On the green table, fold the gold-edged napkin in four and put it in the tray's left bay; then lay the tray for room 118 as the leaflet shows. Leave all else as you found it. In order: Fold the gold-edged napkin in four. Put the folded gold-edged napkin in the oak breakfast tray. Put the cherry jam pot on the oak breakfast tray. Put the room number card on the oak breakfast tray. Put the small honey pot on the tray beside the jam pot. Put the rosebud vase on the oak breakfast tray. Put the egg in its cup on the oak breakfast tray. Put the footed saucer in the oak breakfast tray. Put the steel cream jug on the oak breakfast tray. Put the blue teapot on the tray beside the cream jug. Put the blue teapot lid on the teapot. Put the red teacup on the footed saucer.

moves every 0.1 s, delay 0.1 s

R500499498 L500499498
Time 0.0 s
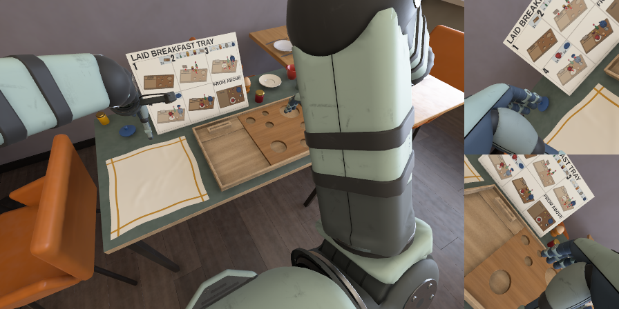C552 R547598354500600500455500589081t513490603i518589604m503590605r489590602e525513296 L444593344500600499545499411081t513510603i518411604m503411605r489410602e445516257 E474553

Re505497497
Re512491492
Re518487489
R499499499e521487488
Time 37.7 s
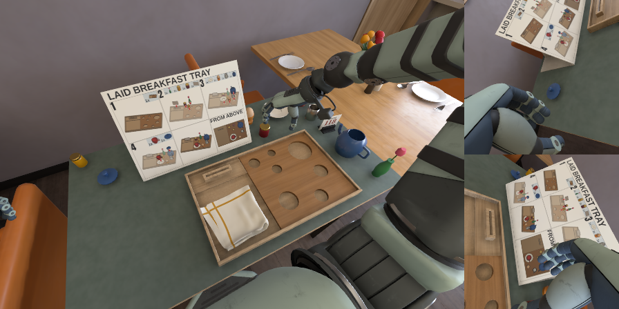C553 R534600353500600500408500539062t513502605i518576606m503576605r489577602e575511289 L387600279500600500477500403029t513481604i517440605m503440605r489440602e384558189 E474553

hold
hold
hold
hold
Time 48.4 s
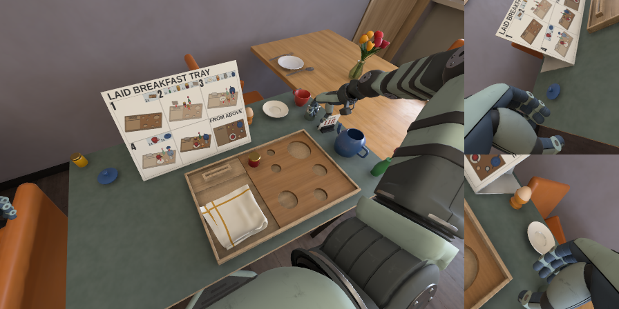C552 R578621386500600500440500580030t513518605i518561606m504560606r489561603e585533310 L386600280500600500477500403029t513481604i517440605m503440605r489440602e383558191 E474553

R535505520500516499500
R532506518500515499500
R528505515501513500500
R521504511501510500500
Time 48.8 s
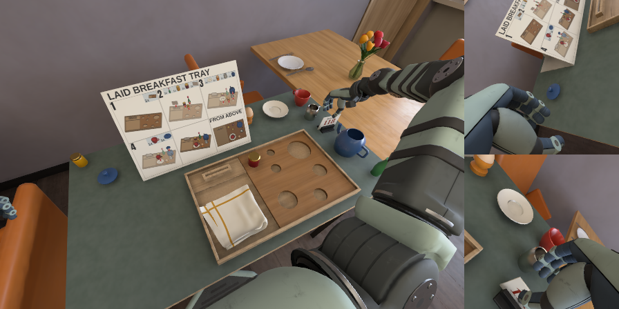C552 R593623395500600500460500592030t513518605i518561606m504560606r489561603e588541312 L386600280500600500477500403029t513481604i517440605m503440605r489440602e383558191 E474553

R514502507500507499500
R507500503
hold
R499499499501500500500
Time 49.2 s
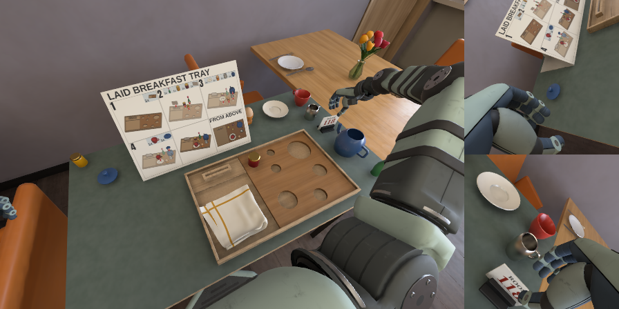C552 R598624398500600500468500595030t513518605i518561606m504560606r489561603e589546314 L386600280500600500477500403029t513481604i517440605m503440605r489440602e383558191 E474553

hold
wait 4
R500498498
hold
hold
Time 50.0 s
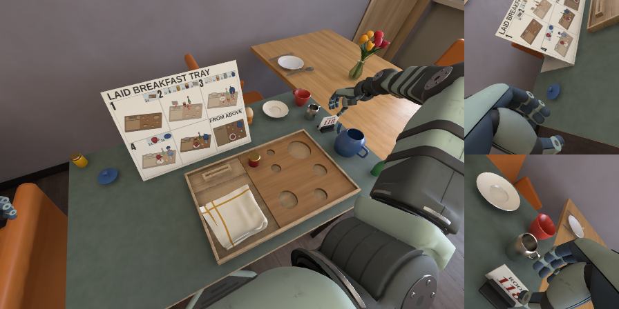C552 R598624398500600500468500595030t513518605i518561606m504560606r489561603e590545314 L386600280500600500477500403029t513481604i517440605m503440605r489440602e383558191 E474553

hold
R500507503500501500500t500504500i500496500m500495500r500496500
R501515506t500505500i500494500m500494500r500494500
R501521505t500505500
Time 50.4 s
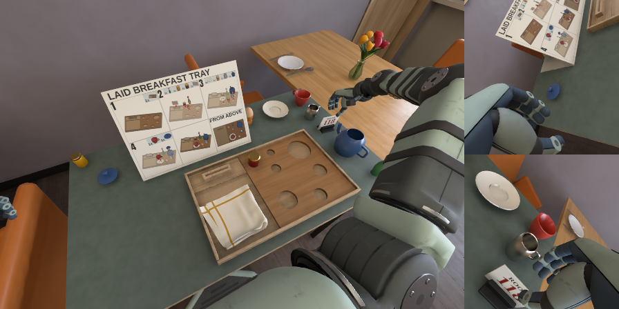C552 R598626400500600500469500595026t513520605i518559606m504558606r489559603e589546315 L386600280500600500477500403029t513481604i517440605m503440605r489440602e383558191 E474553

R500522501t500504499i500497499m500498499r500494500
R500518499t499500500i500498500m500498500r500498500
R500512498t499503500i500495500m500495500r500496500
R500505498t500503500r500494500
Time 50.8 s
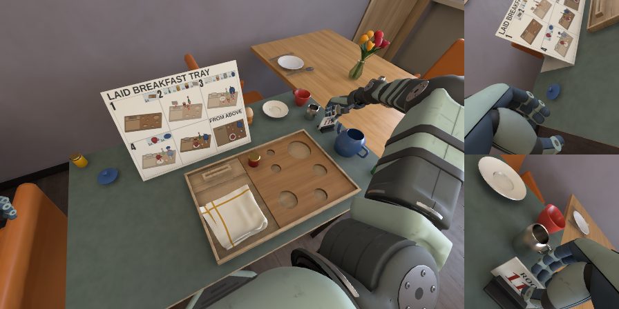C552 R598635400500600500469500595018t513523604i518554605m504554606r489553603e589553317 L386600279500600500477500403029t513481604i517440605m503440605r489440602e383558191 E474553

Rt500504500i500494500m500494500
Rt500504500i500494500m500494500r500494499
R500499499t500504500i500494500m500494500r500494499
Rt500504500i500494499m500494499
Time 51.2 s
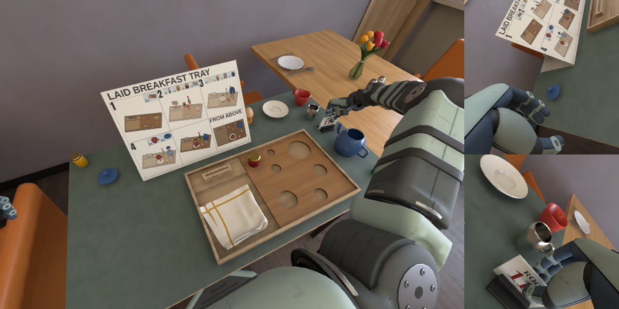C552 R598636400500600500469500595006t513528604i518547606m504547606r489546602e590554318 L386600280500600500477500403029t513481604i517440605m503440605r489440602e383558191 E474553

Rt500504500
Rt500504500i500497500
Rt500503499i500499500r500497500
Rt501507497i499496498m500498499r500495500
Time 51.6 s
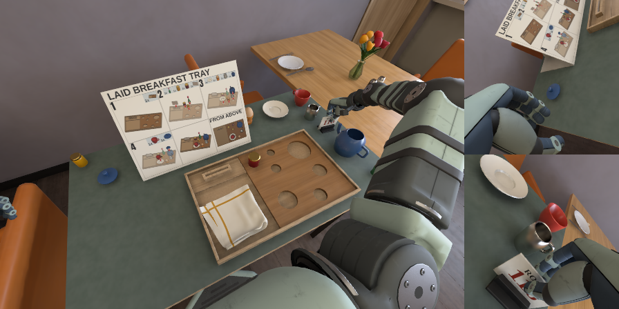C552 R598636400500600500469500595000t513530605i518543605m504543605r489543602e590555318 L386600280500600500477500403029t513481604i517440605m503440605r489440602e383558191 E474553

Rt501511495i499493496m500497498
R499497499t501513495m500497498r501498499
R498488498t501515495m500497499r501498499
R494477496
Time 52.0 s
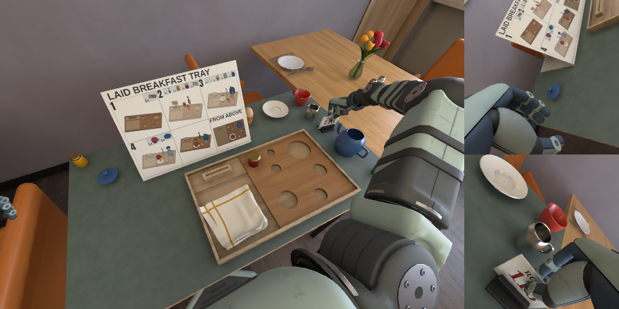C552 R598636400500600500469500595000t513530604i517540605m504541604r489540602e590554317 L386600279500600500477500403029t513481604i517440605m503440605r489440602e383558191 E474553

R481471489500499500500e496469490
R468470482500498500500t501514495
R461472478500497500500
R458475476499497500500
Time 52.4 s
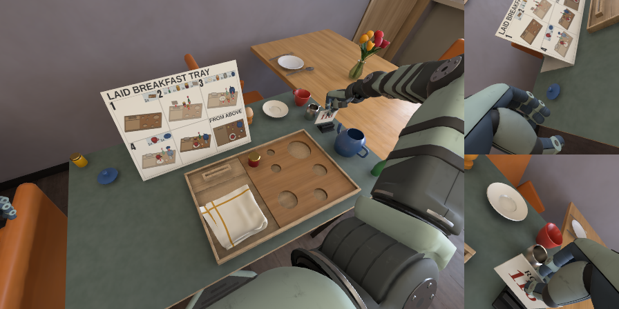C552 R588623395500600501467499594000t513531604i517540605m504541605r489540602e588541313 L386600279500600500477500403029t513481604i517440605m503440605r489440602e383558191 E474553

R456479475499497500500
R455481475500496500500
R454486475500496500500
R453492474500497500500
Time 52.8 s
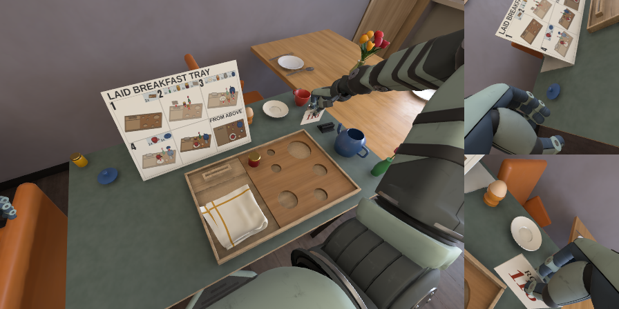C552 R572616386500600501463500593000t513531604i517540605m504541605r489540602e580525306 L386600280500600500477500403029t513481604i517440605m503440605r489440602e383558191 E474553

R453496474500497500500e484483491
R453498474499496501500
R453499474499496501500
R453500474500497500500
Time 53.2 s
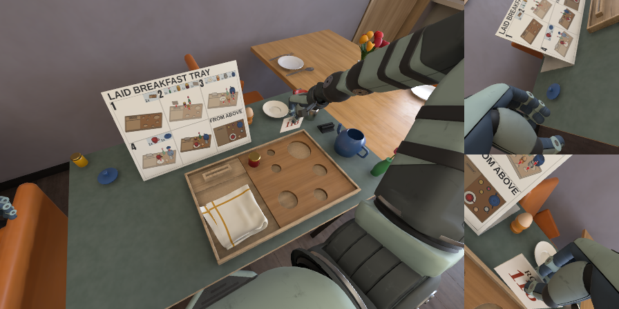C552 R548614373500600500457500590000t513531604i517540605m504541605r489540602e573517301 L386600280500600500477500403029t513481604i517440605m503440605r489440602e384558191 E474553

R452499474500497500500
R453499474500496500500
R453499474500496500500
R454500475500497500500
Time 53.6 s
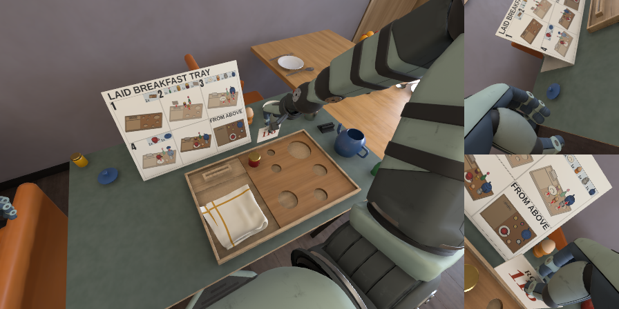C552 R530614363500600500453500588000t513531604i517540605m504541605r489540602e562512299 L386600280500600500477500403029t513481604i517440605m503440605r489440602e384558191 E474553

R456502476500497500500
R460505478500497500500
R464509480500497501500
R468511483500498501500
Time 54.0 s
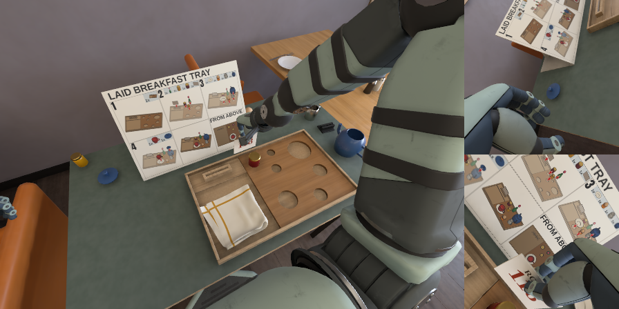C552 R508616351501600500449500586000t513531604i517540605m504541605r489540602e548509297 L387600280500600500477500403029t513481604i517440605m503440605r489440602e384558191 E474553

R472512485500498500500
R475513486500498500500
R476514486500498500500
R476514486500498500500
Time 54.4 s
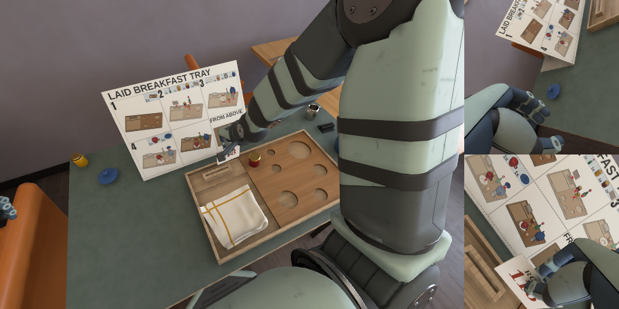C552 R497621344500600500446500584000t513531604i517541605m504541605r489540602e536511298 L387600280500600500477500403029t513481604i517440605m503440605r489440602e384558191 E474553

R480511489
R486508492501499501500
R493504495
hold
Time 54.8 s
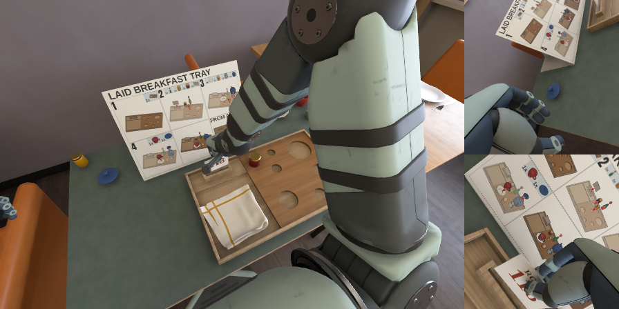C552 R488626339500600500444500583000t513531604i517541605m504541605r489540602e526514298 L387600280500600500477500403029t513481604i517440605m503440605r489440602e384558191 E474553

Ri500496498m500499499r501497499
hold
hold
hold
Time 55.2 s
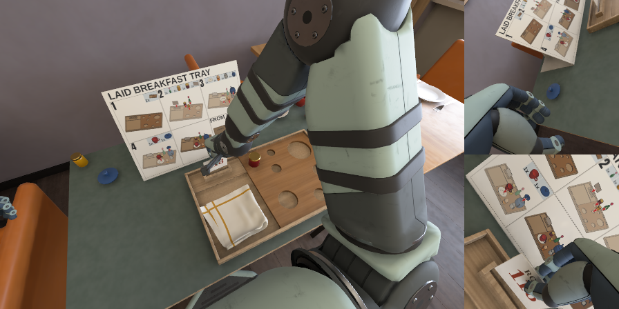C552 R487626339500600500444500583000t513531604i518541605m504541604r490539602e525514298 L387600280500600500477500403029t513481604i517440605m503440605r489440602e384558191 E474553

R502500500
R503500501
hold
hold
hold
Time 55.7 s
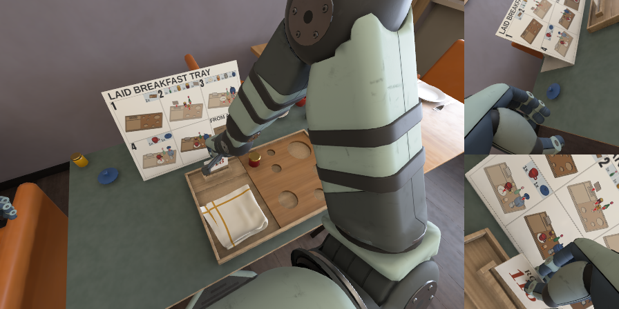C552 R488627339500600500444500583000t513531604i518541605m504541604r490539602e525514299 L387600280500600500477500403029t513481604i517440605m503440605r489440602e384558191 E474553

R501504500500503499500
R501509500500505499500
R500510500
R501509500500502500500
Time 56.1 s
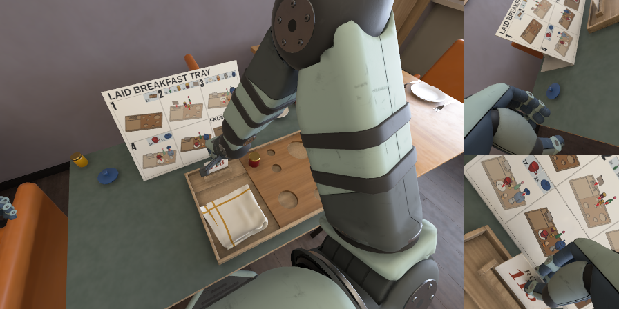C552 R488629339501600500447500585000t513531604i518541605m504541604r490539602e523516299 L387600280500600500477500403029t513481604i517440605m503440605r489440602e384558191 E474553

R502509500
R502509499
R501509500
R501508500
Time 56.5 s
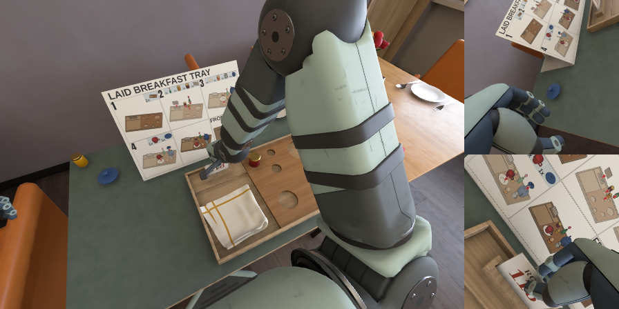C552 R488633339501600500449500586000t513531604i518541605m504541604r490539602e520519301 L387600280500600500477500403029t513481604i517440605m503440605r489440602e384558191 E474553

R501505499
hold
hold
Rm500499500r501497498
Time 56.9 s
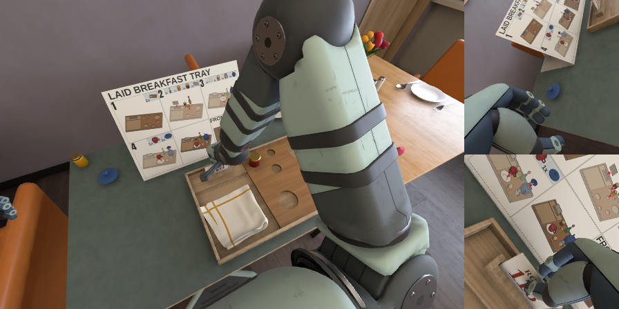C552 R488635339501600500449500586000t513531604i518541605m504541604r490539602e519520303 L387600280500600500477500403029t513481604i517440605m503440605r489440602e384558191 E474553

Rt501510497i500497499r500498499
Rt500504499i500499500m500499500r500499500
Rt500499500i500501500m500500499r500501500
Rm500501500
Rt500499500i500501501m500502500r500501500
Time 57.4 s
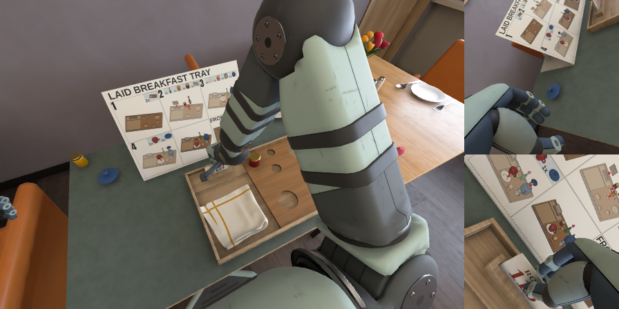C552 R487635339501600500449500586000t513529605i518541605m503541604r490539602e519520303 L387600280500600500477500403029t513481604i517440605m503440605r489440602e384558191 E474553

Rm500502500r500502500
R502500500t500498499i500505501m500504500r500504500
Rt500494499i500510500m500509500r500509501
Rt500492500i500512500m500512501r500512500
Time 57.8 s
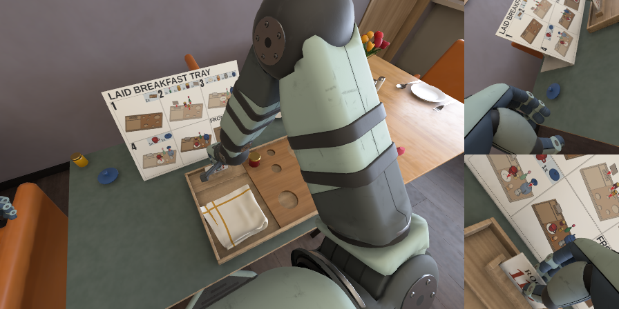C552 R488635339501600500449500586004t513527604i518544606m503544604r490542602e519520303 L387600280500600500477500403029t513481604i517440605m503440605r489440602e384558191 E474553

Ri500510500r500509500
Rt500498501r500508499
Rt500501500
Rt500502500r500503500
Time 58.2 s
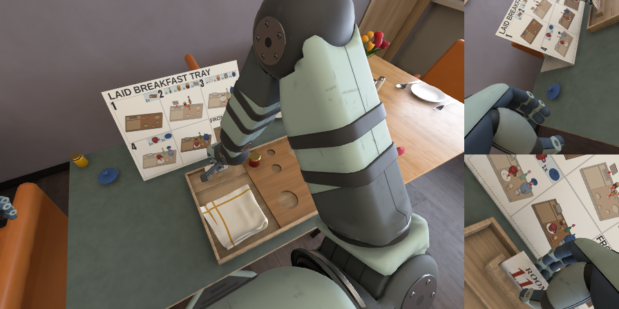C552 R488635339501600500449500586022t513521605i518555606m503555605r490553602e519521303 L387600280500600500477500403029t513481604i517440605m503440605r489440602e384558191 E474553

Rt500502500
hold
hold
R501489499 L499503509500498500500t500504500i500496500m500496500r500496500
R502477500500499500500 L495507519501495500500t500508500i500492500m500492500r500492500
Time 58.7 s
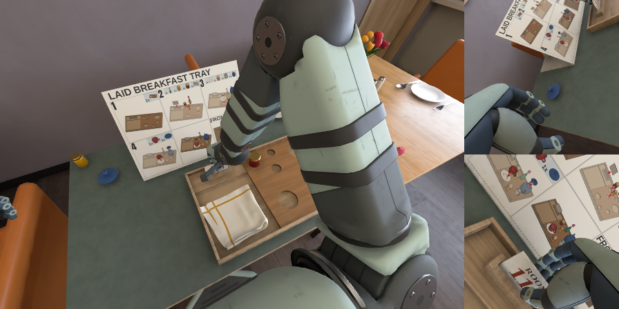C552 R488635339501600500449501586020t513523605i518556606m503555605r490556602e519520303 L387600280500600500477501403029t513481604i517440605m503440605r489440602e384558191 E474553

R506466501499497500500 L492512530502492500500t500511500i500489500m500489500r500489500
R512459502499496500500 L490516539502490500500t500510500i500490500m500490500r500490500
R518454503500494500500 L489517543502489500500
R522453504500492501500 L489517544503489500500
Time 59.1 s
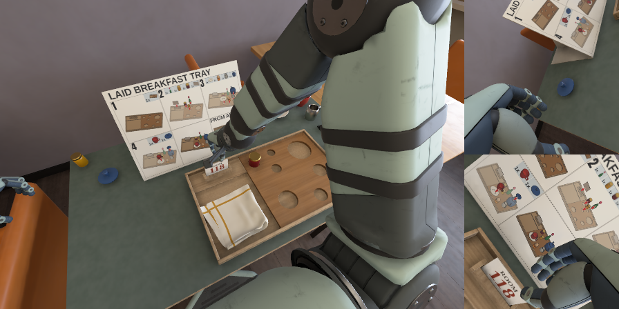C552 R491619340501600500445501583020t513523605i518556606m503555605r490556602e529511296 L382607295501600502490502401052t513493604i517428605m503428605r489428602e383552200 E474553

R528456506500489501500 L489518543504488501500
R534462508499486500500 L488518543503488501500
R540474510499484500500 L488517544503488501500
R544485512500483501500e526500495 L488517545503489501500
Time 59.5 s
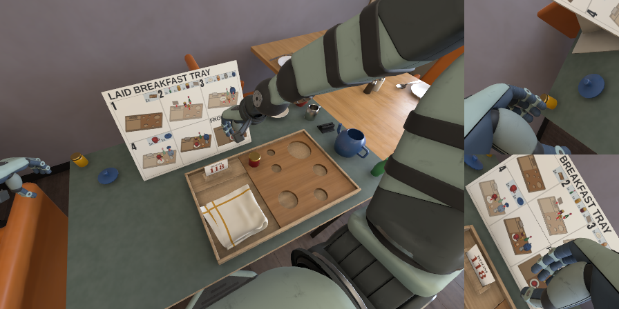C552 R503601344501600500431501572020t513523605i518556606m503555605r490556602e551504287 L376615314500600505507505400055t513494604i517427605m503427605r489426602e384549218 E474553

R547492512500482501500e511501499 L489518544503489501500
R545495512500482500500e515505506 L488517543503489500500
R541500510500484500500e514508513 L488516540503489501500
R537504509500486500500e505508517 L491514538503490501500
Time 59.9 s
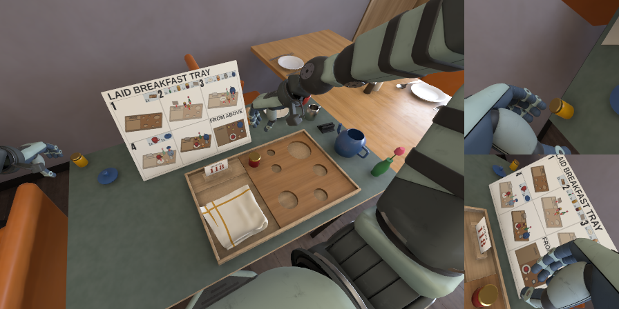C552 R521598349500600500416500554020t513523605i518556606m503555605r490556602e562505286 L371622331499600508522508403055t513494604i517427605m503427605r489426602e387552237 E474553

R528505507500489500500e498508517 L492513534503491501500
R518505504500493500500e496507514 L492512530502492501500
R509502501e497504509 L493509523502494501500
R503500499500499500500 L496505515502496501500
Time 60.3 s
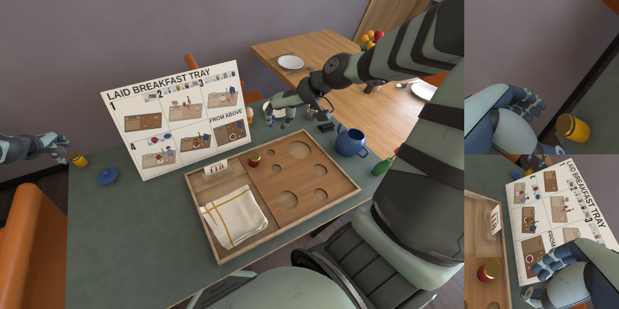C553 R533600353500600500408500539020t513523605i518556606m503555605r490556602e562508291 L366629347496599510536511407055t513494604i517427605m503427605r489426602e394560253 E474553

L498502506
L499500500500499500500
L500499498500499500500
hold
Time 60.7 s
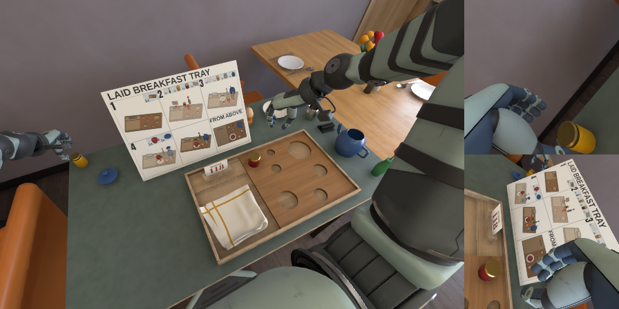C552 R533600353500600500408500539020t513523605i518556606m503555605r490556602e562508292 L365630350496599511539512408055t513494604i517427605m503427605r489426602e397563258 E474553

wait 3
R500499498
R499499498 L500499498
hold
hold
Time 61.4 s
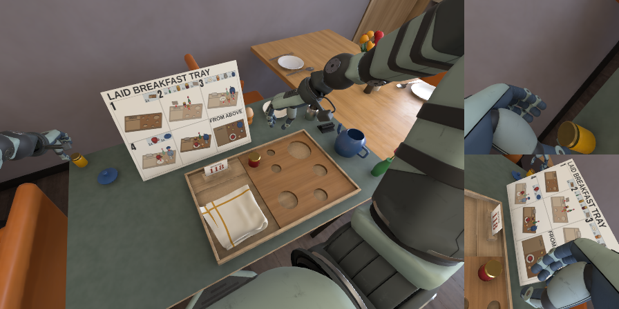C553 R533600353500600500408500539020t513523605i518556606m503555605r490556602e562508292 L365630350496599511539512409055t513494604i517427605m503427605r489426602e397563258 E474553

hold
L502507499t500496500i500504500m500503500r500504500
L503516499t500495500i500503500m500501500
L503522499t500489500i500506500m500503500
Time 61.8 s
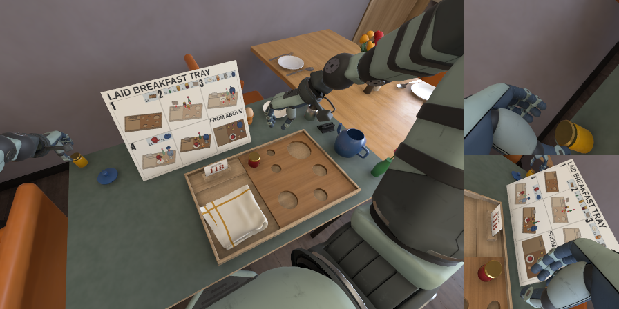C552 R533600353500600500408500539020t513523605i518556606m503555605r490556602e562508292 L365633350496599511539512409052t513493604i517429605m503428605r489428602e397563258 E474553

L501522499t500497500i500502500
L500518499t500496500i500505500m500505500r500504500
L501512499t500497500i500505500m500505500r500505500
L501506498i500505500m500505500r500505500
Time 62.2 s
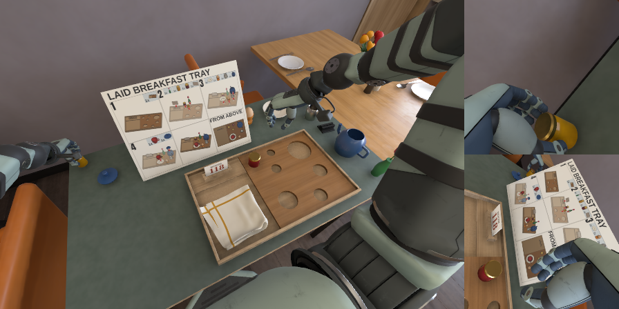C553 R533600353500600500408500539020t513523605i518556606m503555605r490556602e562508292 L365642350496599511539512409042t513487604i517434605m503432605r489432602e398569260 E474553

Lt500497500i500505500m500505500r500505500
Lt500497500i500505500m500505500r500505500
Lt500497500i500504500m500505500r500505500
Lt500497500i500504500m500505500r500505500
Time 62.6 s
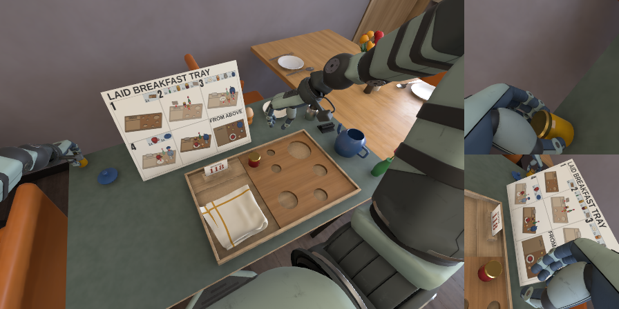C552 R533600353500600500408500539020t513523605i518556606m503555605r490556602e562508292 L365643350495599511539512409032t513483604i517440605m503438605r489438602e398570260 E474553

Lt500502500i500499500m500505500r500505500
Li500499500m500503500r500505500
Lt500492499i500504499m500501499
Lt501484497i500508498m500502499
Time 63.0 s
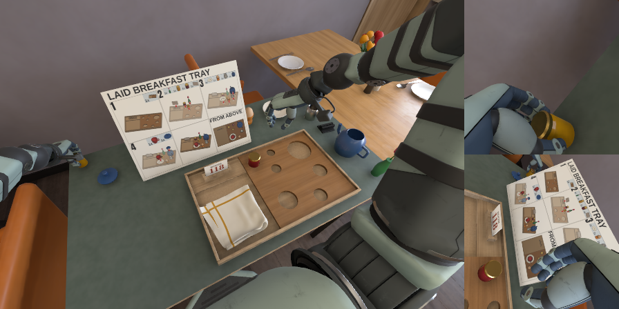C553 R533600353500600500408500539020t513523605i518556606m503555605r490556602e562508292 L365643350496599511539512409032t513485604i517440605m503442606r489444602e398570260 E474553

Lt500490499i500505499
L501497499t501490498i500507499m500505499
L502488498500501500500t501488497i500508498m500505498
L505478495500502500500t501487497
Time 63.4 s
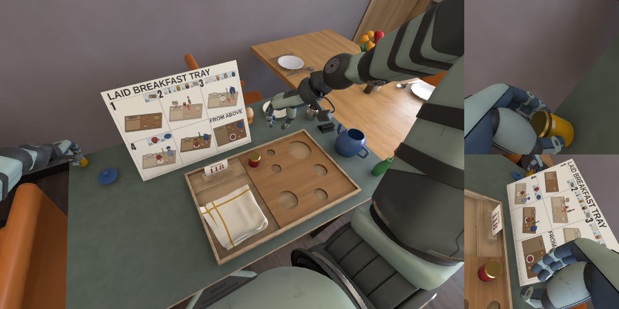C553 R533600353500600500408500539020t513523605i518556606m503555605r490556602e562508292 L366642350496599511539512409028t513482604i518441605m503441605r489445602e398570260 E474553

L513469487500506500500t501485497i499509498m500506498r500502500e488477482
L523464481500510500500i499509498e484473472
L527463477500511500500t501484496i499510498
L529464476500512500500t501482495i500511497m501507498
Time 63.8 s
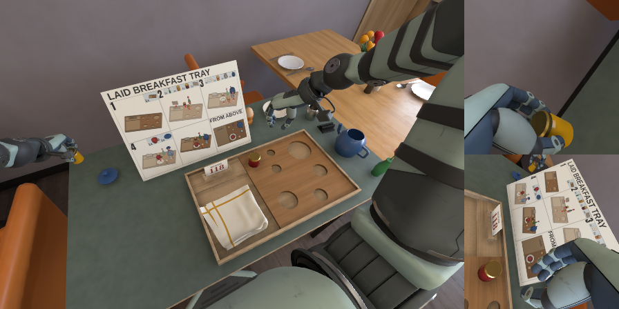C553 R533600352500600500408500539020t513523605i518556606m503555605r490556602e562508292 L371630346496599512531512406027t513481604i518442605m503442605r489447602e393560252 E474553

L532468475500514500500t501480495i500512497
L534473474500515500500
L537481471499516499500i499512497
L539489469499517499500
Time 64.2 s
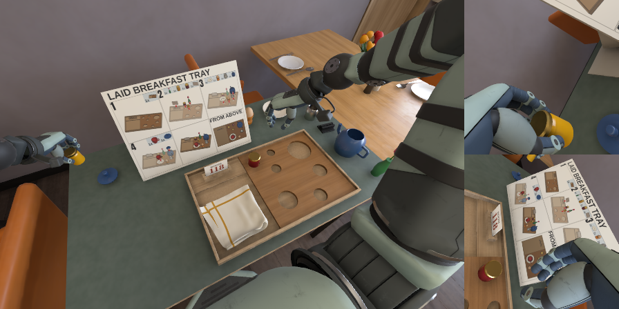C552 R533600353500600500408500539020t513523605i518556606m503555605r490556602e562508292 L387616334499599513508513401027t513481604i518442605m503441605r489447602e388549238 E474553

L540494468500517500500
L540496468500517500500e494501478
L540497469499517500500e495502481
L541497469499517500500
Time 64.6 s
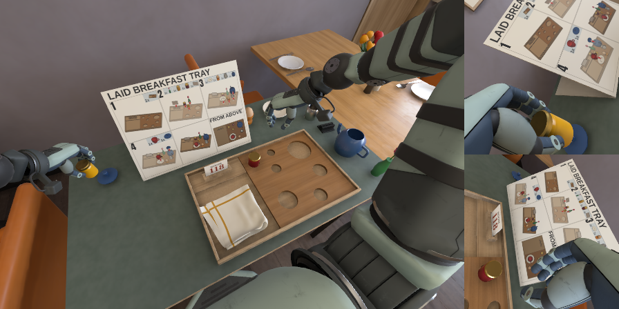C552 R533600353500600500408500539020t513523605i518556606m503555605r490556602e562508292 L405613321502599513482513402027t512481605i518442605m503441605r489447602e385547226 E474553

L541497469500517499500
L540498469500517499500
L538500470499517500500
L536502473499516500500
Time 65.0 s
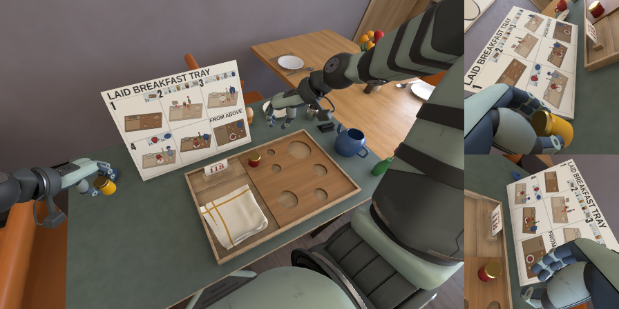C552 R533600353500600500408500539020t513523605i518556606m503555605r490556602e562508292 L423612308505599512458513410027t512481605i518442605m503441605r489447602e384547219 E474553

L533504475500514500500
L529504477500512500500
L522504482500509499500
L515503488500507499500
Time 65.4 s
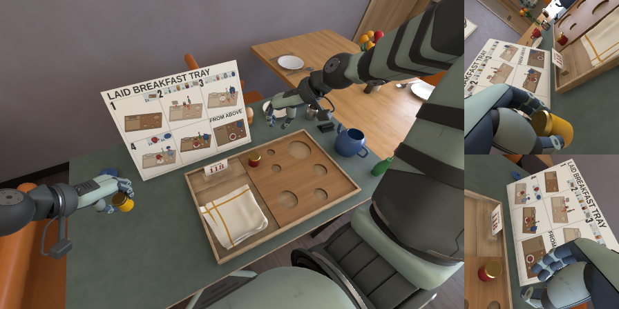C552 R533600353500600500408500539020t513523605i518556606m503555605r490556602e562508292 L436614297507599510441512420027t512481605i518442605m503441605r489447602e384547216 E474553

L508501494
Lt503481494
hold
hold
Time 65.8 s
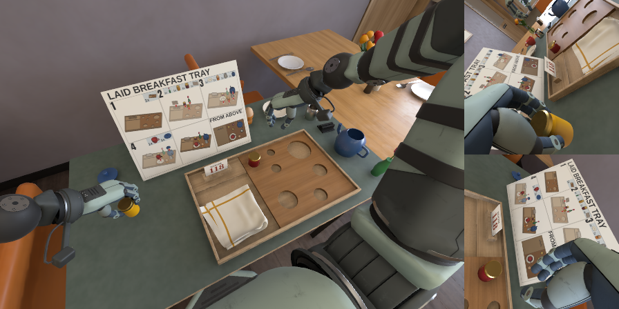C552 R533600353500600500408500539020t513523605i518556606m503555605r490556602e562508292 L439614295508599510437513423027t513481604i518442605m503441605r489447602e384547216 E474553

hold
hold
B500496500
B500488500
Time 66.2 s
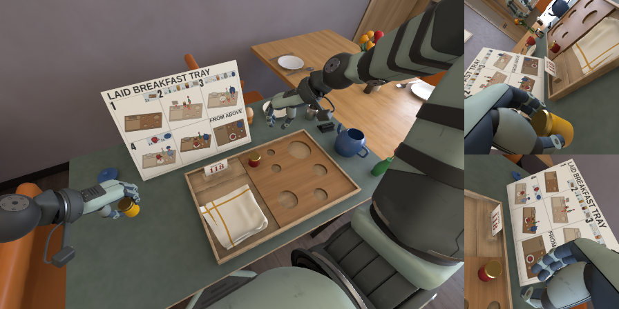C552 R533600353500600500408500539020t513523605i518556606m503555605r490556602e562508293 L439614295508599510437513423027t514481604i518442605m503441605r489447602e384547217 E474553

B500479500
B499470500
B499463500
B499456500
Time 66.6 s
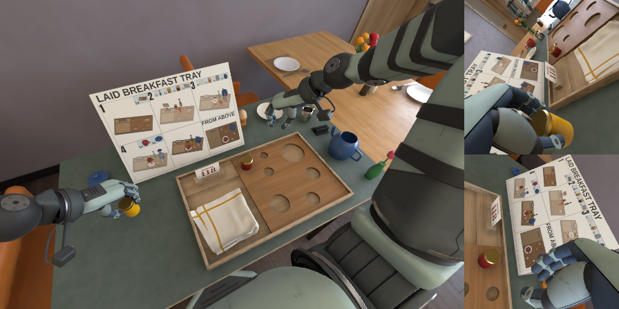C552 R534600353500600500408500539020t513523605i518556606m503555605r490556602e561508292 L440615296508599510437513423027t514481604i518442605m503441605r489447602e383547216 E474553

Lt500481495 B499450500
B499445500
B499441500
B499437500
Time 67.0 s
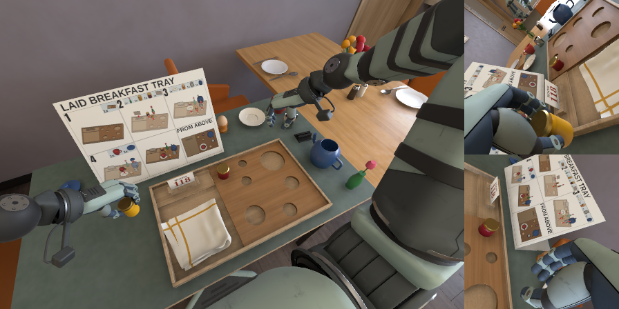C552 R533600353500600500408500539020t513523605i518556606m503555605r490556602e560508291 L439615296508599510437513423027t513481604i518442605m503441605r489447602e381547215 E474553

B499435500
B499434500
B499435500
B499436500
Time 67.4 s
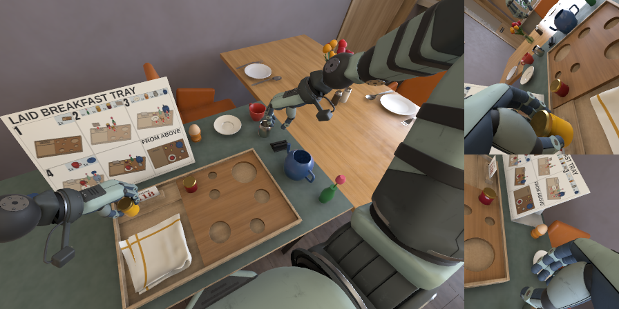C552 R533600353500600500408500539020t513523605i518556606m503555605r490556602e559508291 L439614295508599510437513423027t512481604i518442605m503441605r489447602e380547215 E474553

B499438500
B499442500
B499446500
L499500498 B499452500
